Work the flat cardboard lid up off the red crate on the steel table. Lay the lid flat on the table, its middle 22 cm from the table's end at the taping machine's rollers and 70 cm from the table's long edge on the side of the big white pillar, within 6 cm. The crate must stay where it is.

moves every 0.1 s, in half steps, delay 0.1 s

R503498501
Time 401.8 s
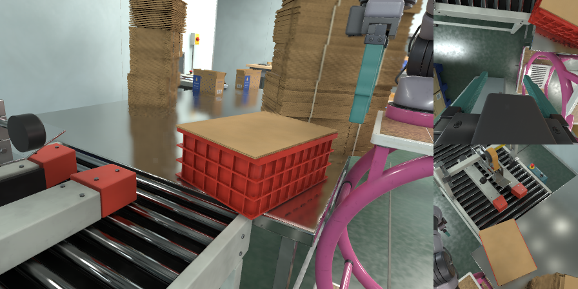C518 R555517357500600500549500587080e613405418

R503500514502494499500
R505504537508486497500
R505508560511476496500
R507512576515468494500
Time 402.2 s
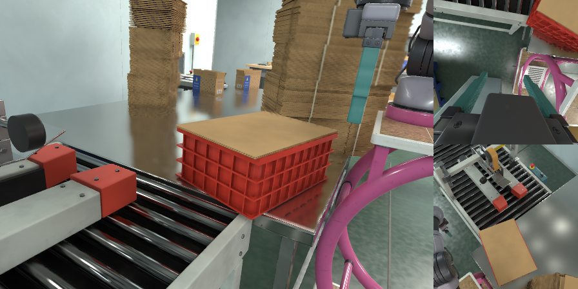C518 R556518362501600503544496590080e613404419

R506512585518464496500
R507514587519464495500
R507514587519464493500
R507516587517464494500
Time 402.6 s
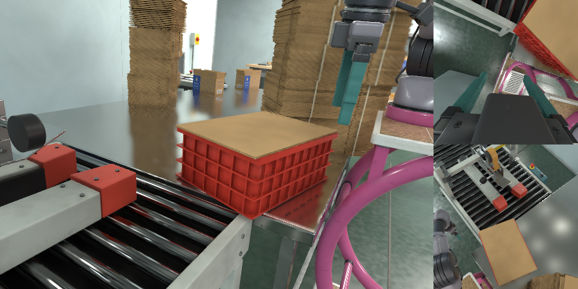C518 R557521379503599516520484597080e613402424

R507516587517464494500
R505516588519464495500
R504516586519464495500
R503516584517464494500
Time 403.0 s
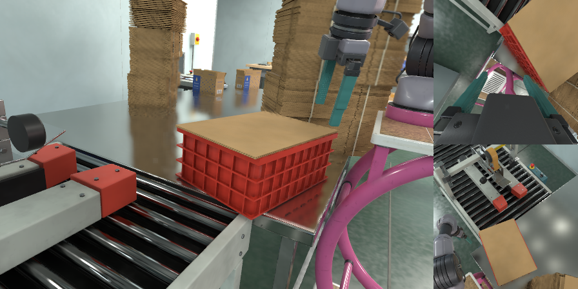C518 R558524397501596528494472596080e612401427

R503518584517464494500
R503520584519464495500
R505522583519464495500
R503524584517464494500
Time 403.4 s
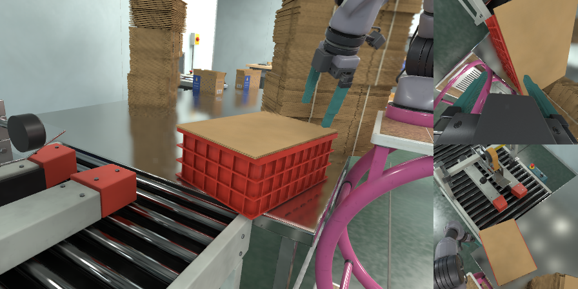C518 R558529414497592540469462587080e613400430

R503524584517464494500
R502526580518464496500
R503526567518468496500
R503522554514474497500
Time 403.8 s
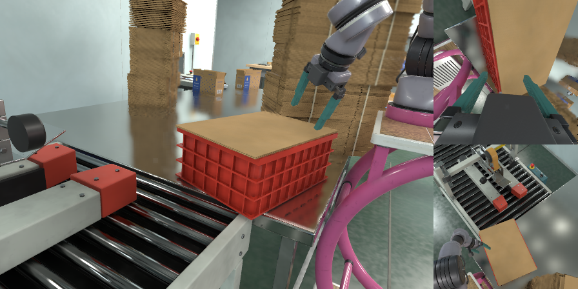C518 R558534431489587548446454571080e612399431

R502514533508484497500
R502506516
hold
hold
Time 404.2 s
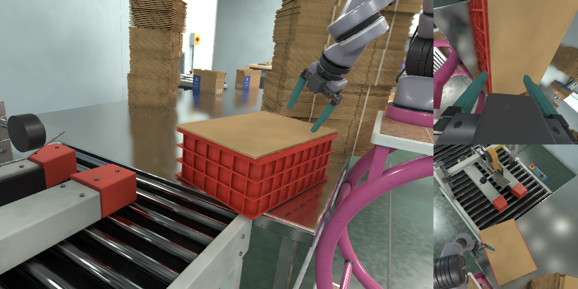C518 R559537437486585551439452563080e611400430

hold
hold
hold
R504496499
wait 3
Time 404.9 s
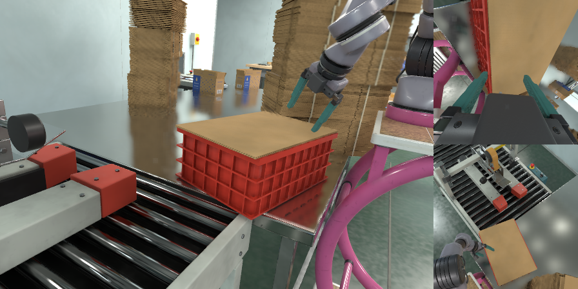C518 R559537436486585551439452563080e611400430

R499526498
R497554499501498502500
R496572501
R497570503
R497560503500500500500
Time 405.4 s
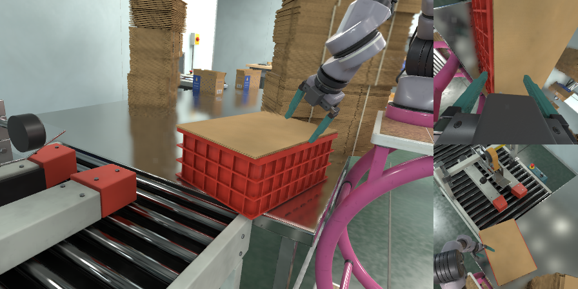C518 R558546436485584552439451562080e606405425

R498546501e477534468
R500530500
R504520499
R512508491
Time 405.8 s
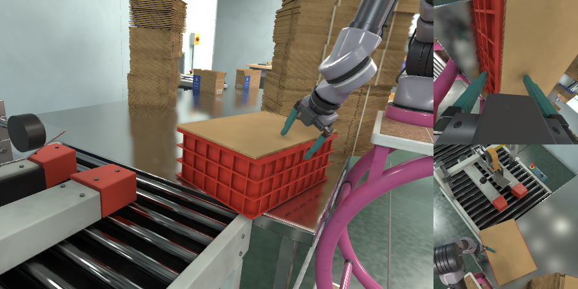C518 R558557437485584552439451562080e601413418

R522508479
R535506468
R540506464
R537506467
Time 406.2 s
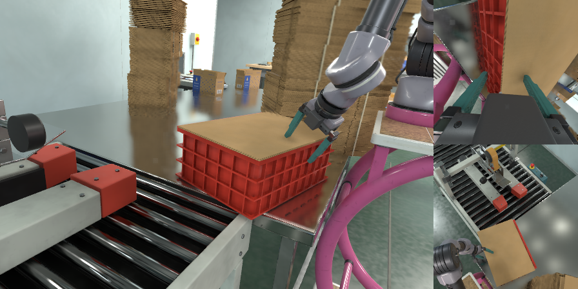C518 R561557433484583553440449562080e603413415

R531506474
R520506484
hold
hold
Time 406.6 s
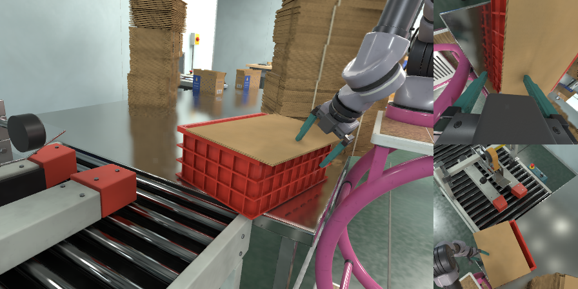C518 R566557428484583553440449562080e606413413

R499498503507500506500
R490492512520500518500
R471494530527500526500
R457496544527500526500
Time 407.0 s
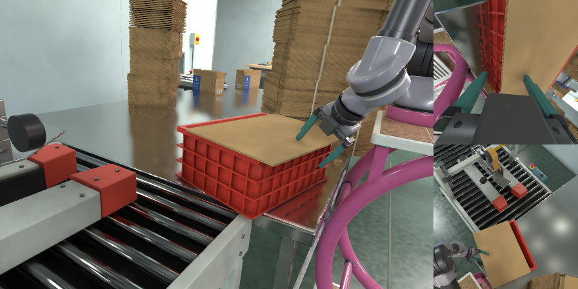C518 R565557429479579558443442558080e608415408

R468468533520500520500
R488428513514500514500
R498402505512500515500
R495398508516500515460
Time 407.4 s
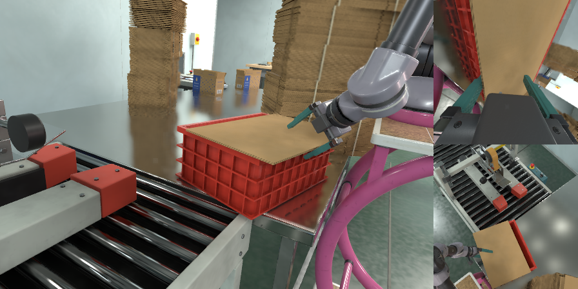C518 R559550435469566569452427548080e612418402

R490400512517500517460
R487404516517500517460
R487420518514500514460
R488438515512500510470
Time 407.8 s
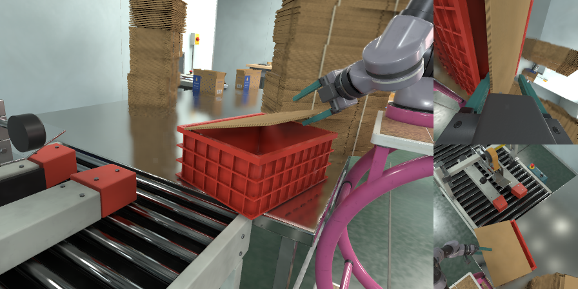C518 R557530438462554575461417540042e622409406

R493464509
hold
hold
R502498499500500500495
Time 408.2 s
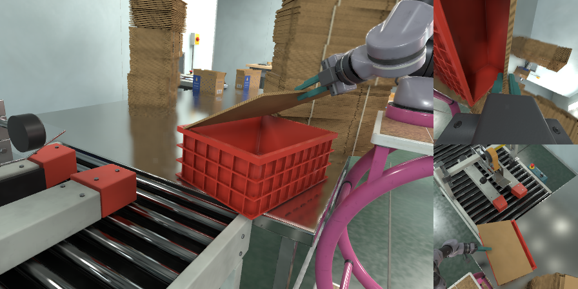C518 R555522440460548578465413536012e625407408

hold
R502498499500500500497
hold
hold
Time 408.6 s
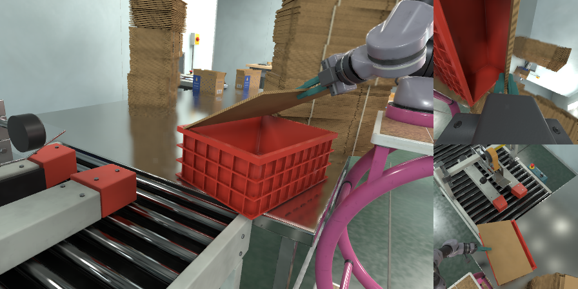C518 R555522440460548578465413535006e625407408

R477484506500500500506
R448470515
R421470534498498501500
R406482546500494500500e462506514
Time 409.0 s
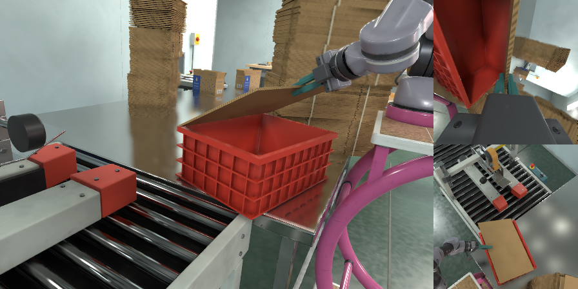C518 R550519441460548578465413535006e623406409

R397494557500492500500e453516507
R398504559501492502500
R401512562501492502500
R402516564501492502500
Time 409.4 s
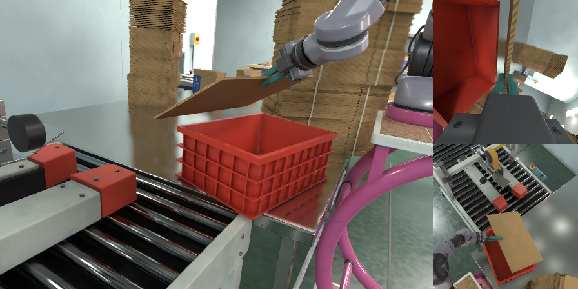C518 R530518451457549576463414535006e614409412

R403520566500492500500
R405524567500490500500
R407528566500490500500
R410532568501490502500
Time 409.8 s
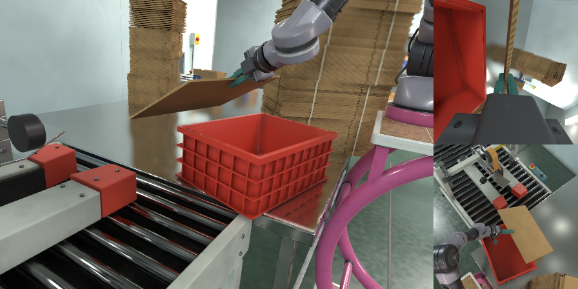C518 R510522465453549573461414532006e601415415

R410536568501490502500
R412538569501490502500
R414540568500492500500
R417544569500492500500
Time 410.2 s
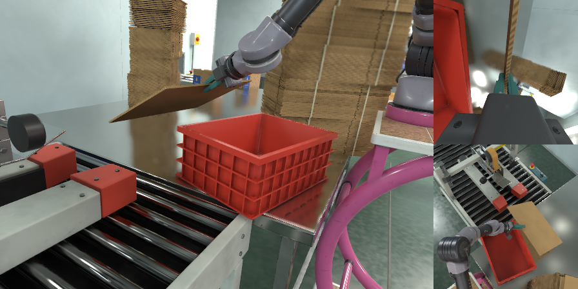C518 R491529479448548570460413530006e586425419

R419548570500490500500
R421550570501490502500
R424552571501492502500
R428556571501492502500
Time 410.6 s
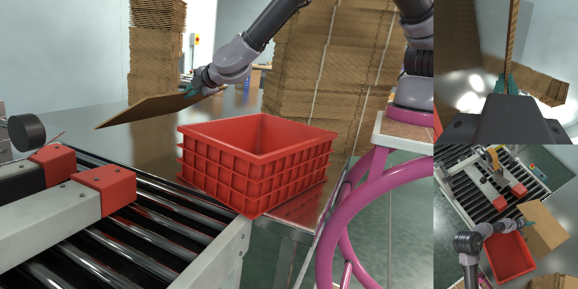C518 R474539494444549567458414527006e572438426

R433562572500492500500
R440564569500494500500e446584545
R449564564500496500500
R462560553
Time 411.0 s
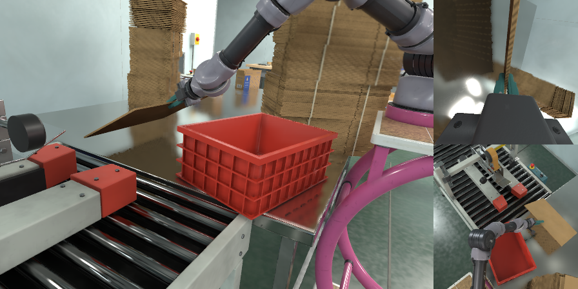C518 R460552509441549565456414525006e560453436

R484556532495498493500
R507552506490498485500
R522550490487500477506
R529556485483500470506
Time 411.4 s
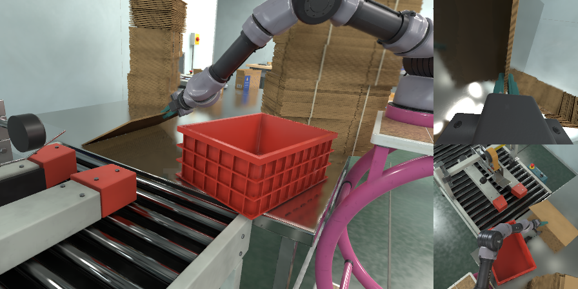C518 R455563516442552563453416527008e555463443

R532562484481500466506
R535568485480498463506
R533572486480498463506
R531568486480498465506
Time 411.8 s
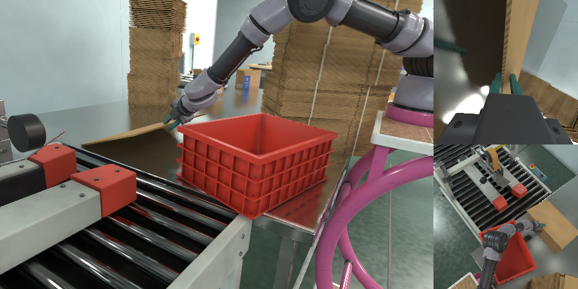C518 R459574513451565558441426533020e553462452

R526560488483500472506
R521548492487500477506
R515530494492500484506
R510512498494500489506
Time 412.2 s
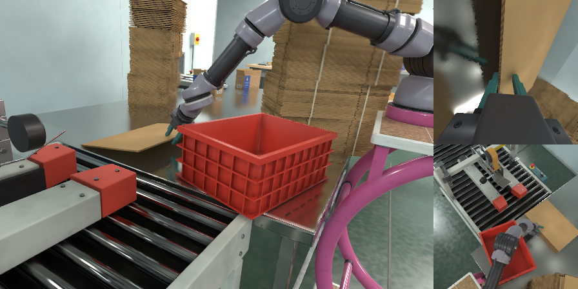C518 R463585511461576552431439539030e551464465

R508502497498500494506
hold
R505500496499500496500
hold
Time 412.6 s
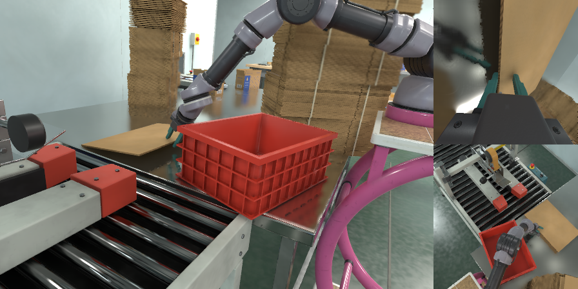C518 R463587511463578551430441540031e551465467

hold
R506500498499500496531
hold
R503496501
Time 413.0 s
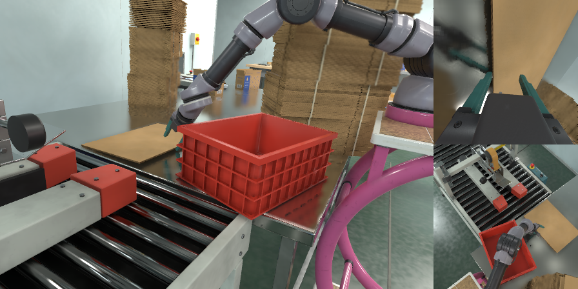C518 R464587511464579550429442540062e551465468

hold
R502494499500500500518
R511488494
R521480488
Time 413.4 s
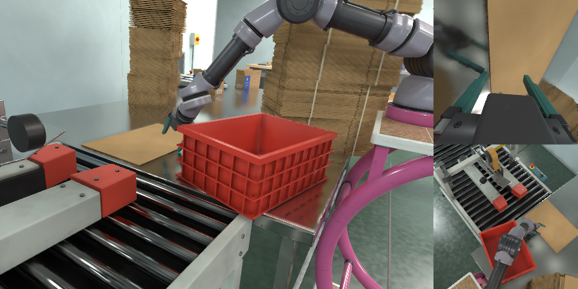C518 R464586511464579550429442540079e551464469

R523450487
R519422489
R516400492
R512396493
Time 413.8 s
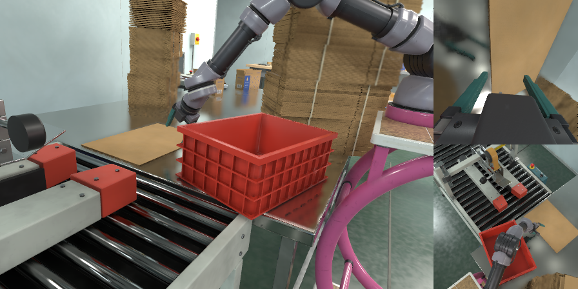C518 R468575509464579550429442540080e554455466

R509404497
R508424497
R504454499
hold
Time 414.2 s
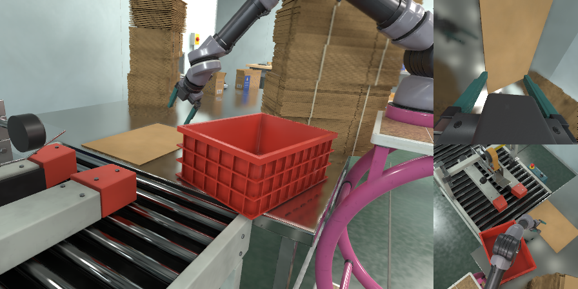C518 R469558508464579550429443540080e560441468

hold
R502498499
hold
hold
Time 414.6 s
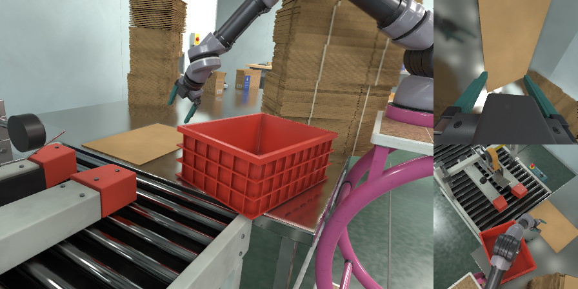C518 R469557508465579550429443540080e561439468

hold
hold
hold
hold
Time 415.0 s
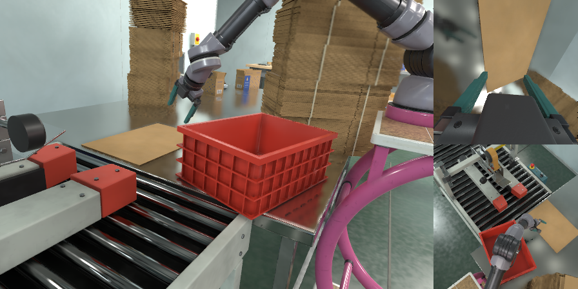C518 R469557508465579550429443540080e561439468

done
